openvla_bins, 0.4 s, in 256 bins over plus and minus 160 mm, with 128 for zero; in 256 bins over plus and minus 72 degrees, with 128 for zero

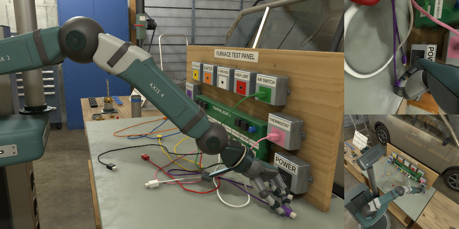R 261 218 698, 45 82 -35, 74 -13 66, 5, tips 15 32 124, 16 60 125, 7 44 64. Base. Camera 395, 0 -97 -24

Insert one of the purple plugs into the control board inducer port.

128 111 124 128 128 128 0 129 131 126 129 125 126 128 129 128 128 128 128
